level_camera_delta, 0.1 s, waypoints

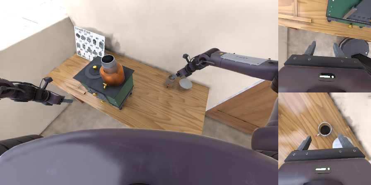R 314 580 501, -22 91 34, 85 0 53, 94. L -470 542 264, 13 94 31, 92 0 -39, 60. Base. Camera 763, 0 87 50, 100 0 0

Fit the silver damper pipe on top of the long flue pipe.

R500501500499500500500 L500500500 B500500500
